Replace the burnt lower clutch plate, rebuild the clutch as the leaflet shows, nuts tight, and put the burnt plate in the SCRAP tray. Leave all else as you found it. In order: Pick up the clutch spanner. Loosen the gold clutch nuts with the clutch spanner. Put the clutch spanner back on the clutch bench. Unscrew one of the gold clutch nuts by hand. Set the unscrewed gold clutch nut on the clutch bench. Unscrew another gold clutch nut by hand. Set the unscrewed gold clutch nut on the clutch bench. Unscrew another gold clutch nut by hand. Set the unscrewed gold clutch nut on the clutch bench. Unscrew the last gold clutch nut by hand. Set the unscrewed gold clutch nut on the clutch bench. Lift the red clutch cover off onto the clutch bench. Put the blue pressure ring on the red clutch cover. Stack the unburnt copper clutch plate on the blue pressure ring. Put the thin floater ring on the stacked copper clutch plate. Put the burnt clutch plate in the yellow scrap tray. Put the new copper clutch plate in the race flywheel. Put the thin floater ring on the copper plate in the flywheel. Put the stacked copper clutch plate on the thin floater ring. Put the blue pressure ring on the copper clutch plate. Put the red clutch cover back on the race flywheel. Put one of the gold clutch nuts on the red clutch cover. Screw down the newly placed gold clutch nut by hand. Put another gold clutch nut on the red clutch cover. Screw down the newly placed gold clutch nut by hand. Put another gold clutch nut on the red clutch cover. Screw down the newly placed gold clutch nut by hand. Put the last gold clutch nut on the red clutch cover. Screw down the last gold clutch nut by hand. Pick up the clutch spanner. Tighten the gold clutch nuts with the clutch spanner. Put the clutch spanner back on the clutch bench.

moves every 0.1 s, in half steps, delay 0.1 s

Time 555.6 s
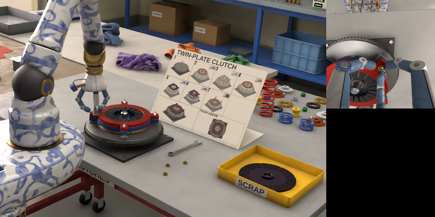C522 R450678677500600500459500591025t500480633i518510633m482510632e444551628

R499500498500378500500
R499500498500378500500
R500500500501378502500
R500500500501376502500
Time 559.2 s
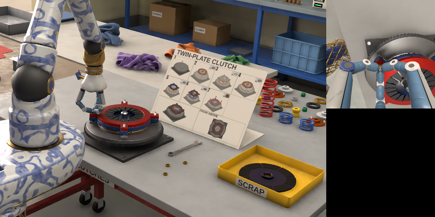C522 R450678677500600500599500517008t500487631i510506632m489505632e430551632

R500500500499622498500
R500500500499622498500
R500500500499622498500
R500500500500624497500i496497497m504499498
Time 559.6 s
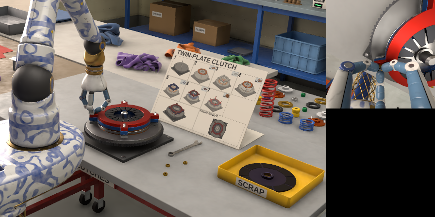C522 R450678677500600500575500434008t500487631i509506632m489505632e423552634

R500500500500622497500t500501499i499499499m501500499
R500500500500614500500t500499500i501500500m499500500
R500500500500572500500t500498500i501501500m499499500
R500500500500522500500t500498500i501502500m498500500
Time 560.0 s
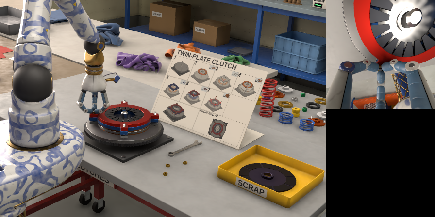C522 R450678677500600500498500400010t500487631i511505632m489507632e415554637

R500502500500466500500t500497500i502502500m498500500
R500502500500426500500t500502501i500501500m500501500
R500500500500406500500t500504501m500501500
R500498500500404500500t500504501i500500501
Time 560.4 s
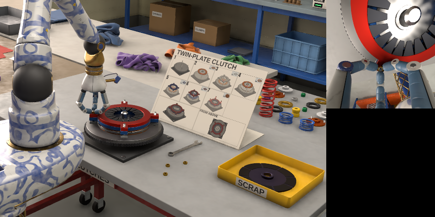C522 R450678677500600500512500401013t500485631i512507632m487507632e417553636

R500498500500404500500
R500500500500410500500t500501499i498499499m502498499
R502500499501444502500t500502498i495497497m504497498
R502500499501480502500
